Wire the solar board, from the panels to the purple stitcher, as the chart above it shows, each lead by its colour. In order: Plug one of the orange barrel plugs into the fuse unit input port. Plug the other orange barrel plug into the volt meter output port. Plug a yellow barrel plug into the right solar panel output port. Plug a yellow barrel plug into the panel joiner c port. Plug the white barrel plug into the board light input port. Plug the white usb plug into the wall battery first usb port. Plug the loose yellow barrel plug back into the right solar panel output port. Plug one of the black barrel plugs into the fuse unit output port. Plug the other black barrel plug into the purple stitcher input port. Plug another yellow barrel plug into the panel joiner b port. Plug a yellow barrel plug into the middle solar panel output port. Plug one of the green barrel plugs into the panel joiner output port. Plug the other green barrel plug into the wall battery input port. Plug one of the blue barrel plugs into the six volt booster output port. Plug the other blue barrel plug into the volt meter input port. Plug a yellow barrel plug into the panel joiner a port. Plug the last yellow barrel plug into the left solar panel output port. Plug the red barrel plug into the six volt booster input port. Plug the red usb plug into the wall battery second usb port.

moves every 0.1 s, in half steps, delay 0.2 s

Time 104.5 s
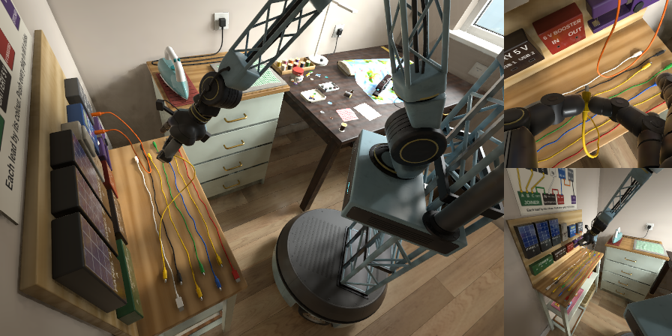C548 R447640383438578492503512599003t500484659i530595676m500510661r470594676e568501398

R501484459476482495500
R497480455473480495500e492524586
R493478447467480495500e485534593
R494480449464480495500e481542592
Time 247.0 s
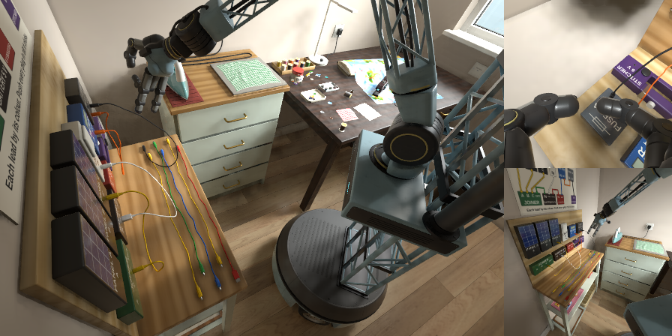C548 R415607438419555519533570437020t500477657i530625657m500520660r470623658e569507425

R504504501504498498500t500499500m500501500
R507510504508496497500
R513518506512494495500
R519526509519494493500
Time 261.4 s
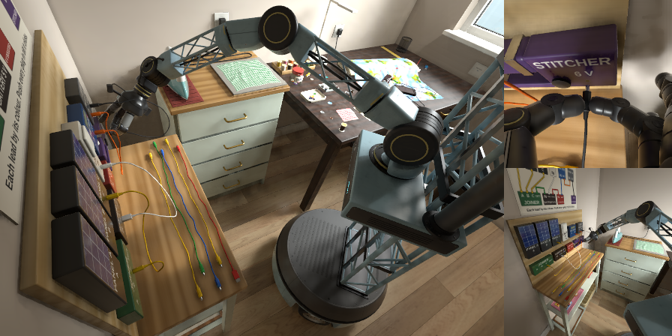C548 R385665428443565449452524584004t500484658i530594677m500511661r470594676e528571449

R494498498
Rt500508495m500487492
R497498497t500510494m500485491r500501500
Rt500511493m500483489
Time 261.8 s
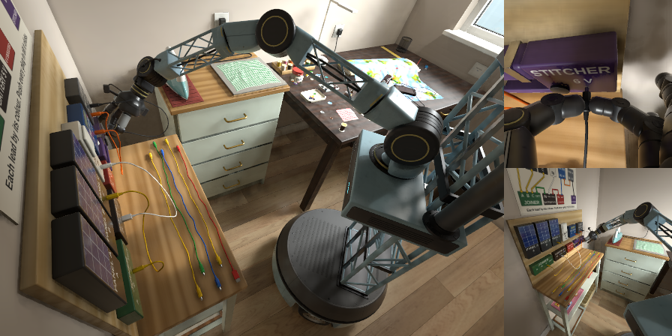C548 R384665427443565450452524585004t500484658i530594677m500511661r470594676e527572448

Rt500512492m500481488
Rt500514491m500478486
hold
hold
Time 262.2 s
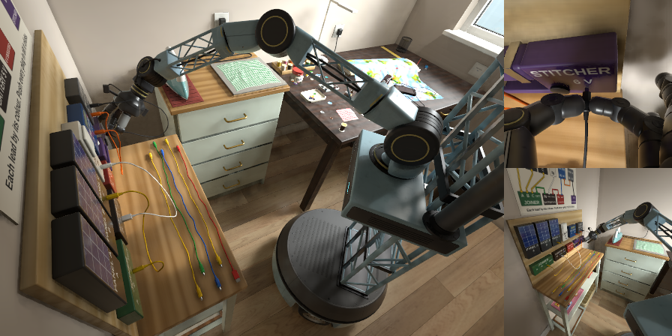C548 R384665427443565450452524585004t500484658i530594677m500511661r470595676e527572448

R498500499t500508496m500487493
R500500500t500501500m500498500
Rt500499500m500501500
R501502498500502500500
R503508497t500498500m500502500
R504512495501502498500t500498500m500502500
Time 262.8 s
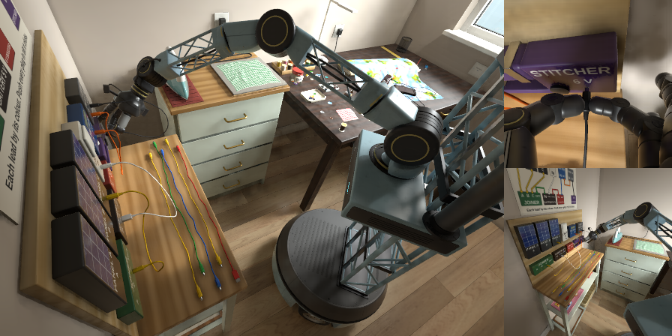C548 R384665427443565450453524585004t500484659i530594677m500511661r470595676e528572448

R503510497t500495500m500505500
R501506496500502500500t500492500i500515492m500509499r500514492
R501502498500502500500t500494499i500517491m500509499r500517491
Rt500498499i500517490m500504499r500520488
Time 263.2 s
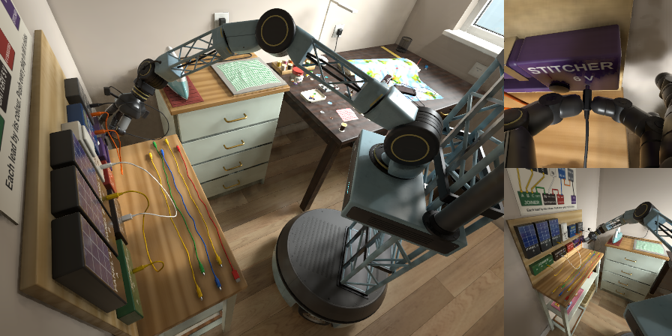C548 R384667427443566451454524585012t500480659i530594677m500515661r470595676e528571448

R500498500t500501500i500516489r500516489
Rt500502500i500514489m500498500r500512490
Rr500508493
Ri500505495
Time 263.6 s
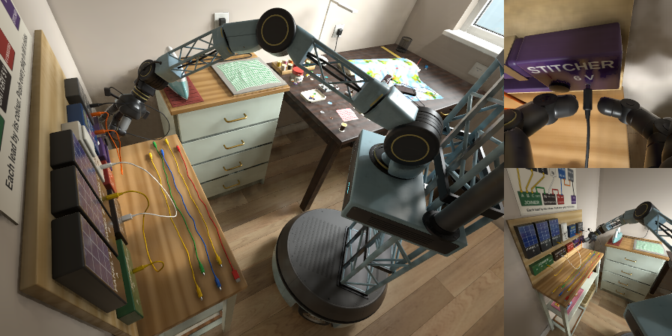C548 R384667427442566451455524586021t500477658i530617664m500521660r470618663e528571448

Rt500503500i500503497m500498500r500503498
Rt500504500m500495500
Rt500504500
Rt500504500m500495500
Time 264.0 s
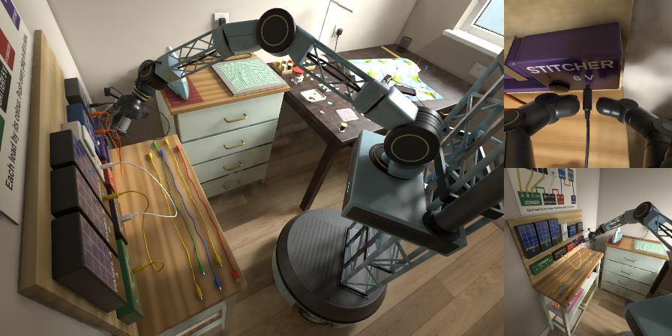C548 R384667427442566451455524586017t500479658i530624657m500519660r470625657e528571448

Rt500504500m500495500
Rt500499500m500495500
Rt500502498i500498502m500494497r500498501
R498500499t500507494i500495504m500487491r500495504
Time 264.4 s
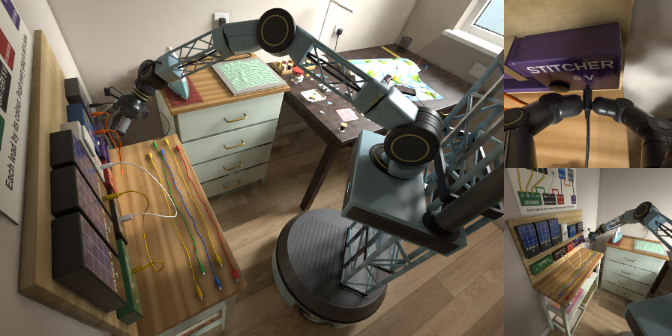C548 R384667427442566451455524586009t500482658i530624657m500515660r470625657e528571448

R497500497t500513492i500493506m500481487r500493506
R493500496i500492506r500492506
R491500495t500512494i500492506m500481489r500492506
R490500494i500492506r500492506
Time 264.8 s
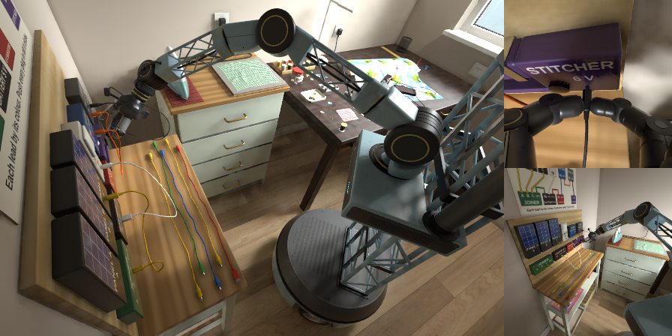C548 R384667427443566451455524586006t500483656i530620660m500512658r470621660e527571447

R488500492i500492505m500481490r500492505e488504484
R485502493i500492505r500492505e486504477
R485502493i500492505r500492505
R489502491i500492504r500492505
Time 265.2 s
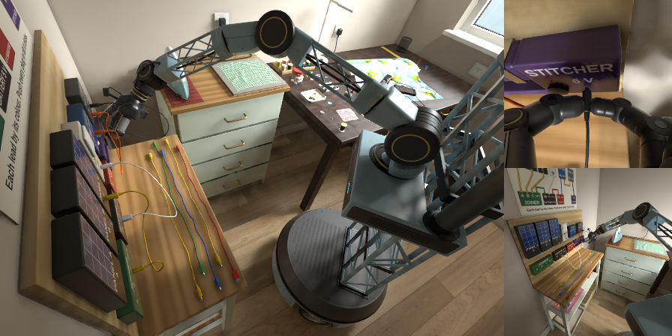C548 R383667426443566451454524586005t500483656i530611667m500512658r470611668e526572446

R492502493i500492504r500492505
R497500497i500493504r500494503
R503498500
R503498503i500495503
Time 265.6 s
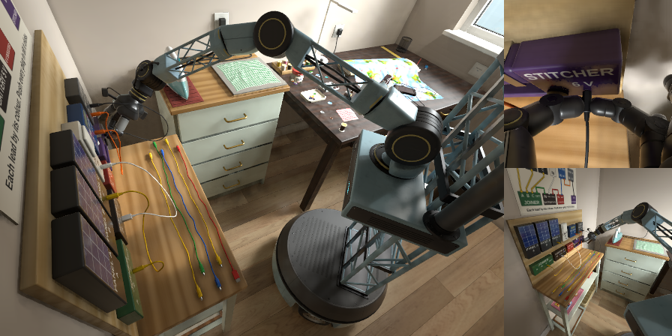C548 R382667426442566451454524586005t500483656i530601673m500512658r470601674e526572445

R503498503m500481489r500497501
hold
hold
R501500498t500507497m500489494
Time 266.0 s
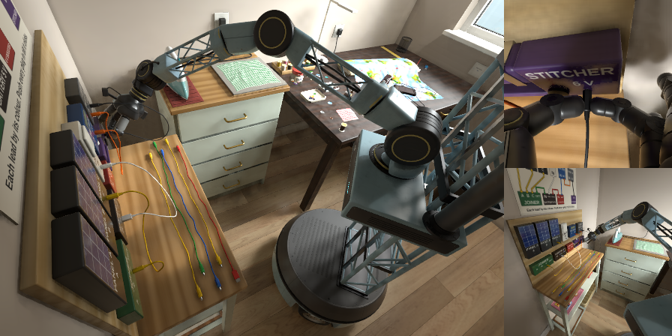C548 R383667426442566451455524586005t500484657i530595676m500512659r470596676e526571445

Rt500501500i500501500m500498500r500501500
Rt500499500m500500501
R500498500m500501500
R502494501t500499499
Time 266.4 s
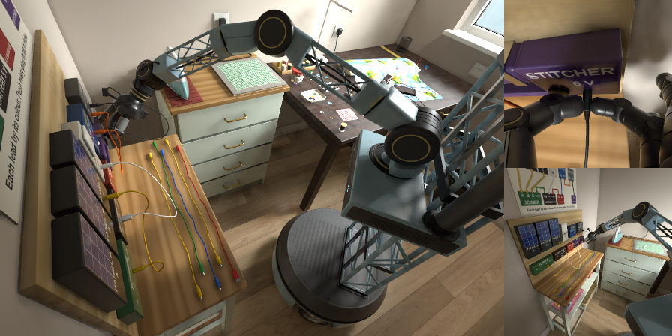C548 R383667426442566451455524586006t500483657i530595676m500513659r470595676e526571445

R507488504t500499499m500501499
R512478511t500496499m500504499
R514474517503500503500
R511478530509500505500t500497500i500509495m500504500r500510495
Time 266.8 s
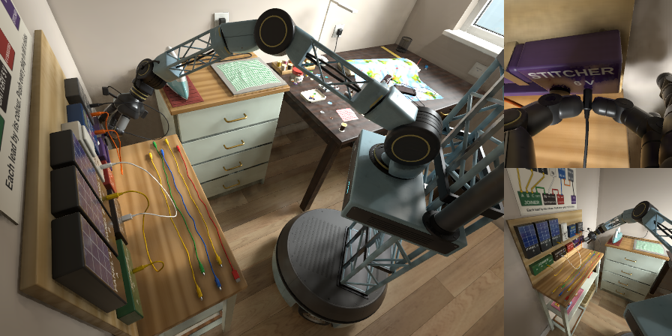C548 R384665427442566451455524586010t500482657i530596676m500515660r470596676e527568446

R504482544513500506500t500499501i500516491r500517490
R498490554519500509500i500517490m500501501r500516490
R493496557524500513500i500516489m500501501r500514490
R490498560529500515500i500513490r500513490
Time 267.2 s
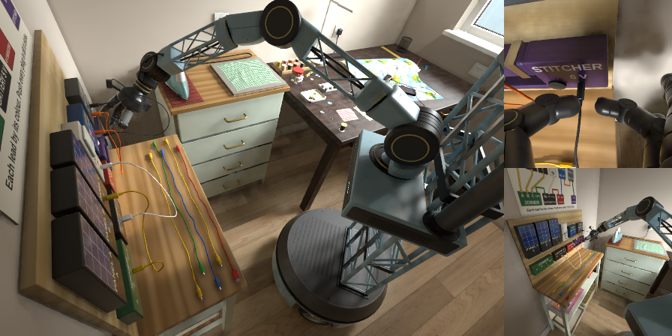C548 R386661433440567455454517587017t500478657i530603672m500519659r470604672e530565447

R490500560531500516500i500511491r500511492
R492502546524500513500
R495502533516502509500
R497500516509502505500r500501499
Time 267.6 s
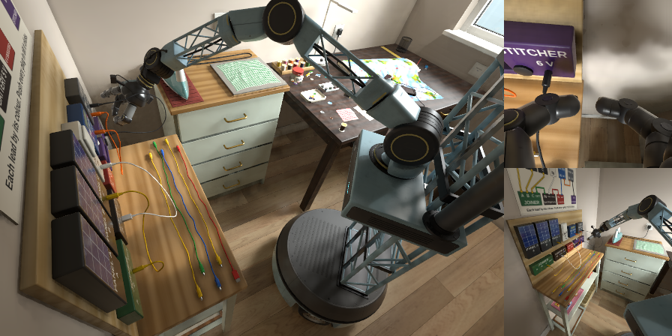C548 R383660447433567470453492588018t500478657i530622659m500519660r470624658e532562449

Ri500501499
hold
hold
R500500500
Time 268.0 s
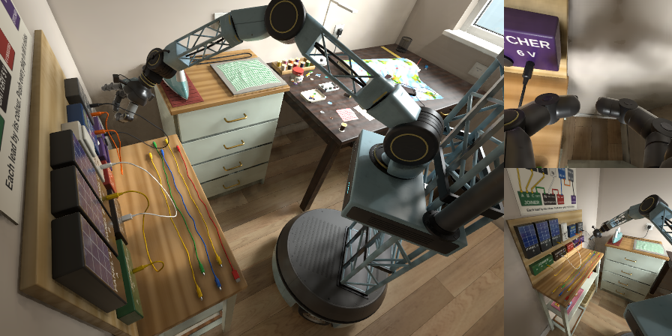C548 R383660450430567474454486588018t500478657i530624657m500519660r470623659e533562450

hold
hold
hold
hold
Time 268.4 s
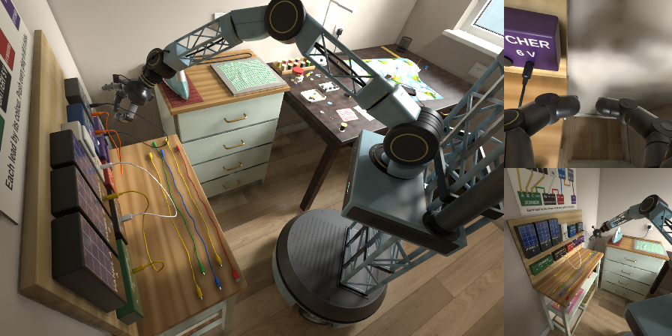C548 R383660451430567474454486588018t500478657i530625657m500519660r470623659e533562450

hold
hold
hold
hold
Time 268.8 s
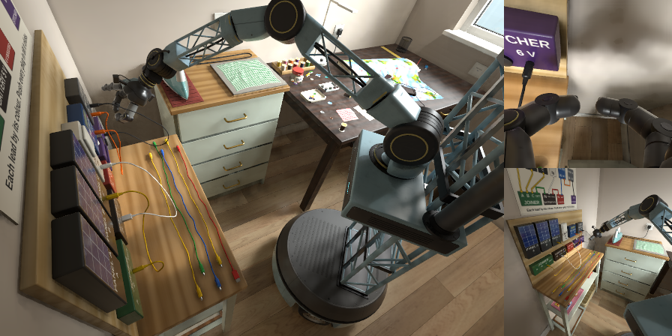C548 R383660450430567474454486588018t500478657i530625657m500519660r470623659e533562450

hold
hold
hold
hold
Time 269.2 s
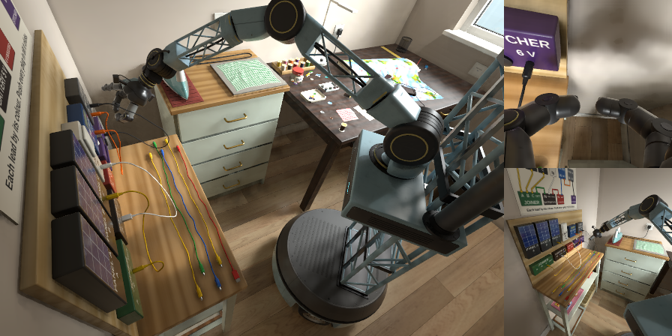C548 R383660450430567474454486588018t500478657i530625657m500519660r470623659e533562450

hold
hold
R506492500t500499500m500501500
R514480502498504499500
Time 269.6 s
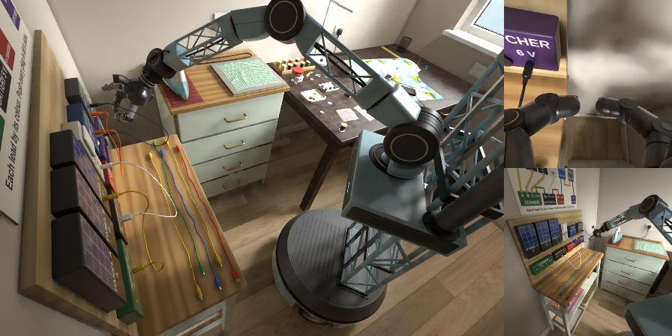C548 R383660450430567474454486588018t500478657i530625657m500519660r470623659e533562450

R526460504498508499500
R536444505496510499500
R546430505496512499500e547424501
R554422505494514498500e555414495
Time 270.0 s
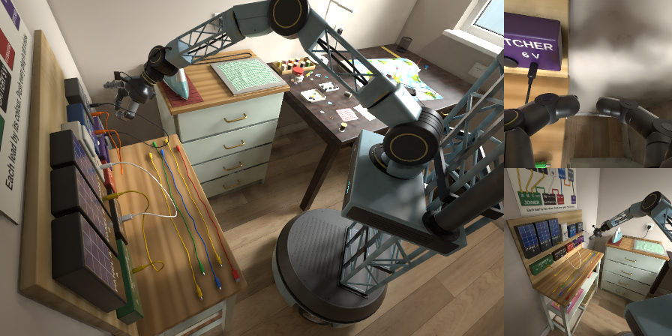C548 R386655451430567476457487590019t500478657i530625657m500520660r470623659e538553450

R559424499494518498500e555410482
R559438493493522496500e552416474
R560458486491526495500e546424468
R560474480490530496500e541430462
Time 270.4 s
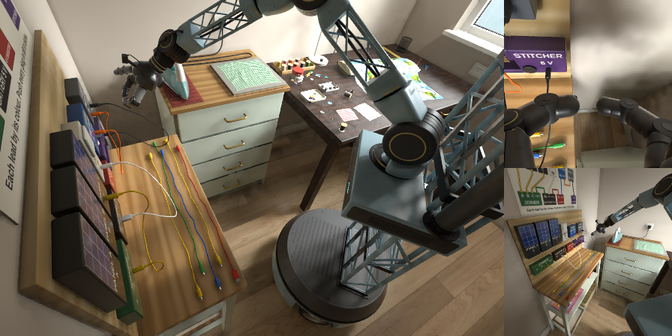C548 R397640452428566481467491594020t500478657i530625657m500520660r470623659e547539449

R559490472490532496500e534438455
R557500468488534495500
R556504466491536495500
R556504466491536495500
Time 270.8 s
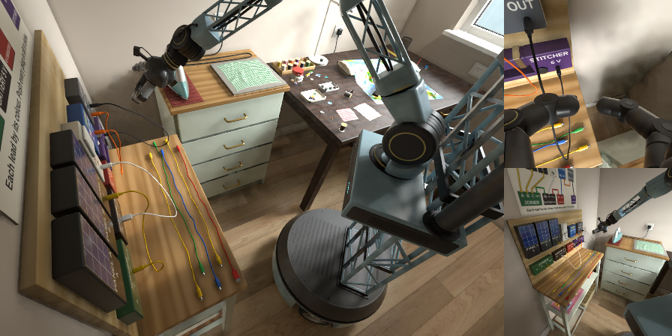C548 R411634447426567494492500600020t500477657i530625657m500520660r470623658e558521440

R556504466492536493500
R553506469495536493500
R546512471497536495500e494466394
R542522476498538493500e489480409
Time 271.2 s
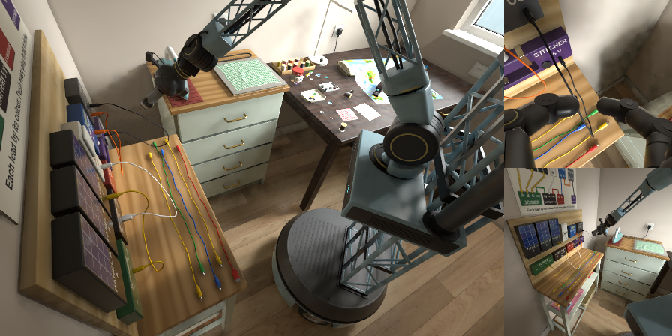C548 R423635441428569509518507598020t500477657i530625657m500520660r470623658e561511424

R536536483501538493500e477494419
R531550482502540491500e467506426
R524558481504538493500
R519566487507538492500
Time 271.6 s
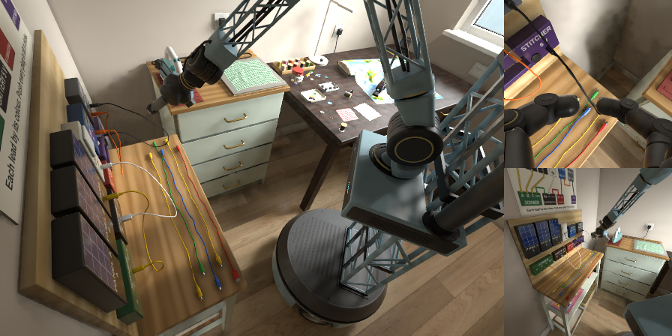C548 R431639437434571524541508591020t500477657i530625657m500520660r470623658e560509413

R516570490509538492500
R515570486511538494500
R515570489512536495500
R512568489515536495500
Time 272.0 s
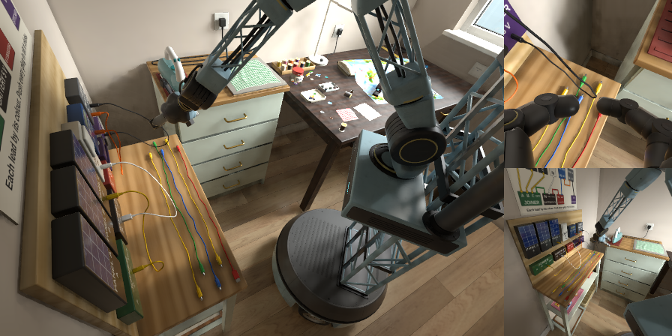C548 R436652435447573543565503576020t500477657i530625657m500520660r470623658e550514403

R501566487515532498500
R488562484514526499500
R472558481513520498500
R454552476510516498500
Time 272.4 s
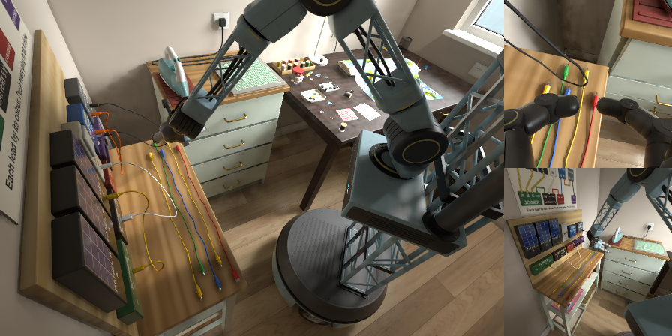C548 R438667433463569563583494555020t500477657i530625657m500520660r470623658e534530393

R440546472506510500500
R433540471504504501500
R436534473504502501500
R445530478502502501500e468560494
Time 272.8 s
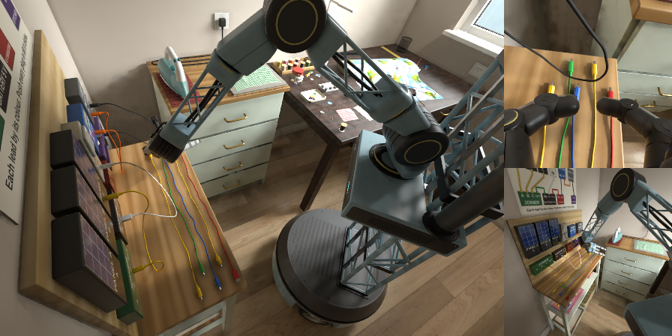C548 R430677428471566570588490546020t500477657i530625657m500520660r470623658e525543389

R461520484e480540499
R475512492502500501500e488526495
R487504494
hold
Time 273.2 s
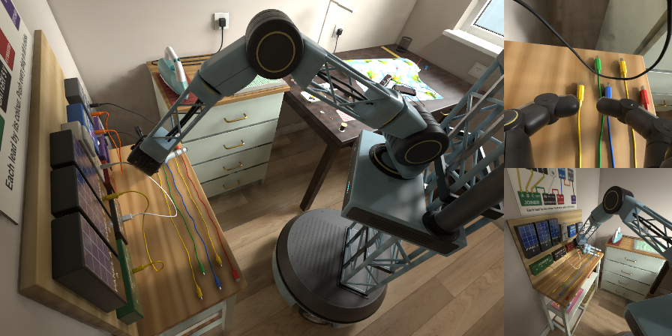C548 R418683424473565571589489544020t500477657i530625657m500520660r470623658e518556387

hold
hold
hold
hold
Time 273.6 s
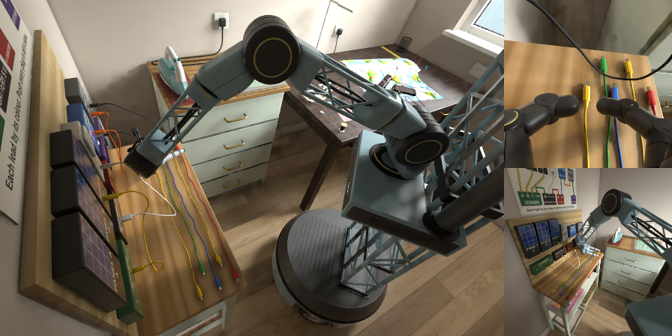C548 R417684423472564572589489544020t500477657i530625657m500520660r470623658e517558387

hold
R499504504
R498510511
R494518522
R493522526
R494526522
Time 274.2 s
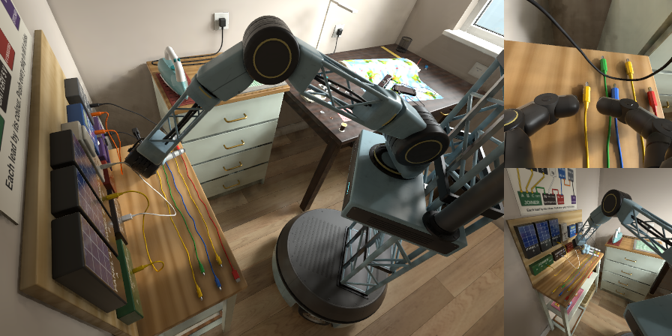C548 R416685424472564572589489544020t500477657i530625657m500520660r470623658e516559387

R497524516
R498518509
R499516504
R500514500r500502498
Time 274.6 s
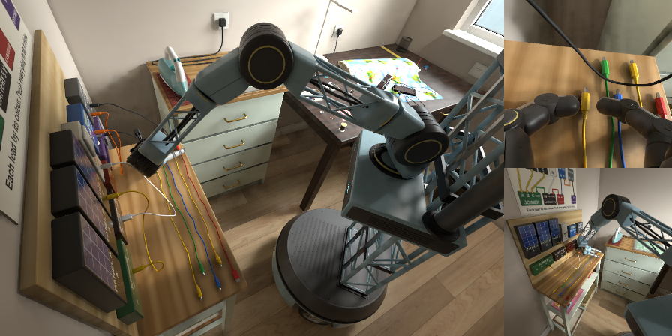C548 R415690429472564572589489544020t500477657i530625657m500520660r470623658e514563389

R501510498
R503508500r500499501
hold
hold
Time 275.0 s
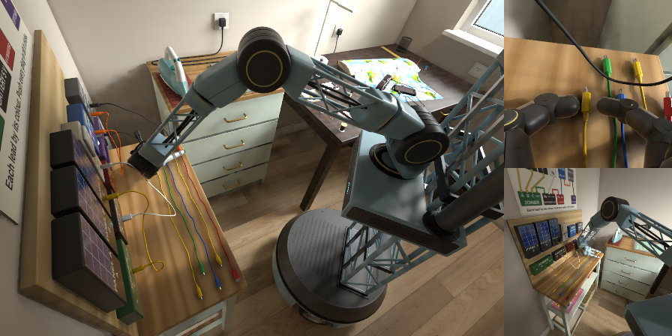C548 R415692429473564572589488544020t500477657i530625657m500520660r470624658e514565389

Rt500500501r500499500
R500506500t500503501m500496500r500501499
Rt500505501m500495500
R500510500m500495500r500501499
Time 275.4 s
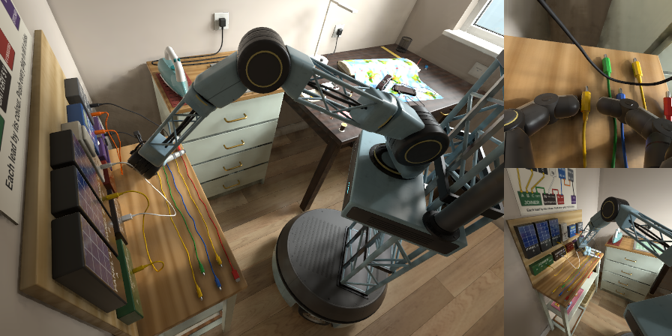C548 R415692429473564572589487544020t500477658i530625657m500520660r470624658e514565389

R502510501t500504500m500495500
Rt500503500m500495500
R502510501t500503500m500495500
Rt500503500m500495500
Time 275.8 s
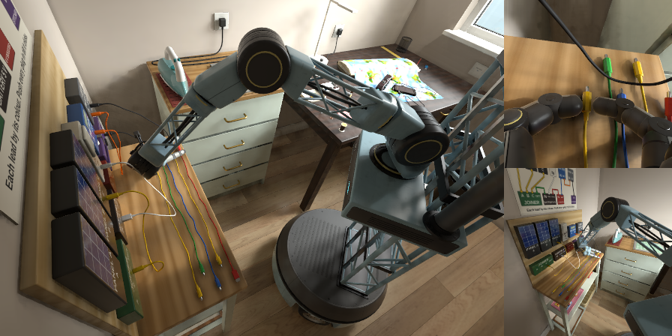C548 R415692429473564572589487544009t500482658i530625657m500514660r470625657e514565389

Rt500499500m500499499
R502508501t500504498i500497503m500491495r500498502
R502502501t500509495i500493506m500484490r500495505
R502494501t500513492i500493506m500478486r500491508
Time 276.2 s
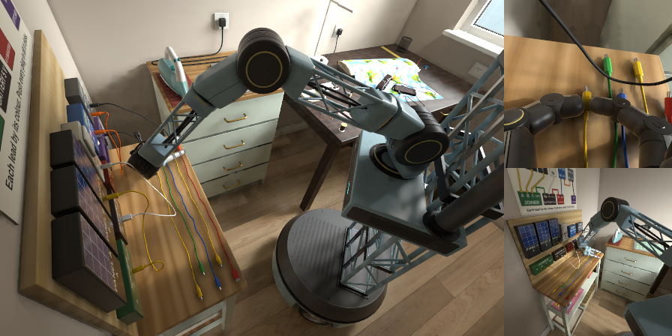C548 R415693429473564572589487544005t500483658i530625657m500512660r470625657e514565389

R502484501i500492506r500490508
R500476500t500514492i500492506
R500470500i500492506r500492506
R500468500t500511494i500492505m500482489r500492505
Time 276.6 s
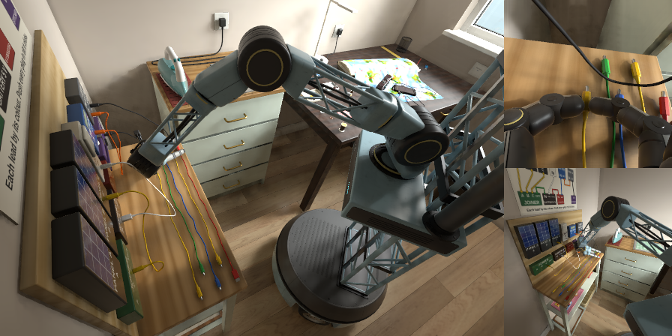C548 R415690429473564572589488544004t500483658i530616664m500511660r470617664e515562389

R500466500t500508496i500492505m500488493r500492505
R500476500t500507496i500492505m500489494r500492505
Ri500492505r500492505
R500498500i500492504r500492505
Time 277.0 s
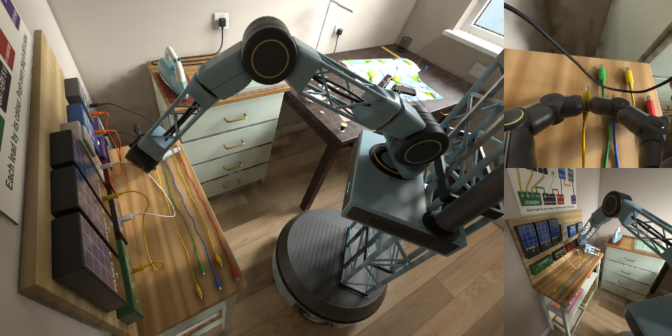C548 R415684429472564572589489544004t500483658i530607670m500511661r470608669e516559389

hold
hold
Ri500496501
hold
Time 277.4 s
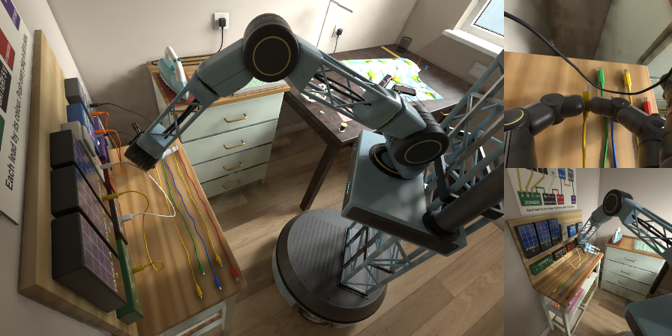C548 R415683429472564572589489544004t500483658i530597675m500511661r470599675e517558389

Ri500509495r500507496
Ri500513493r500512493
Ri500513493r500513492
Ri500512492r500511492
Ri500512492r500509493
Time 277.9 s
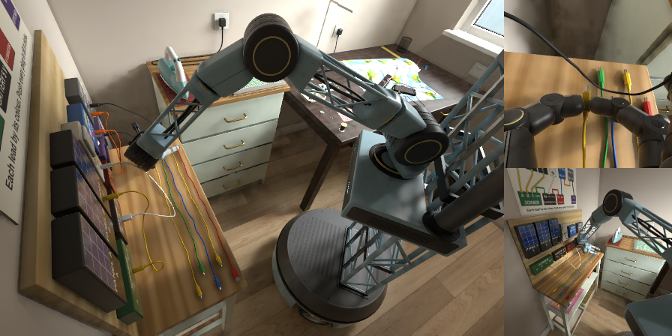C548 R415683429472564572589489544004t500483658i530604671m500511661r470607671e517558389

Ri500512492r500509493
Ri500508494r500511491
Ri500507495r500509492
hold
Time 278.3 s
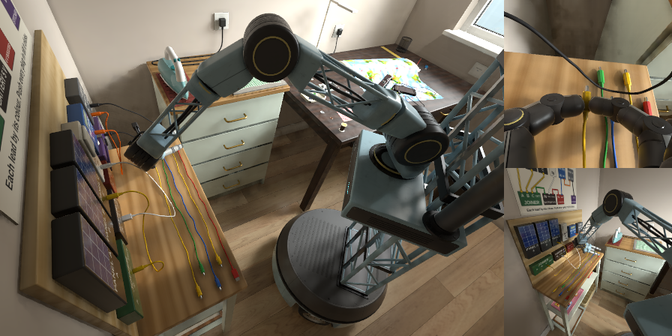C548 R415683429472564572589489544004t500483658i530620661m500511661r470620661e517558389

hold
R510498504
R523498510500498500500
R544496517500496500500e516466512
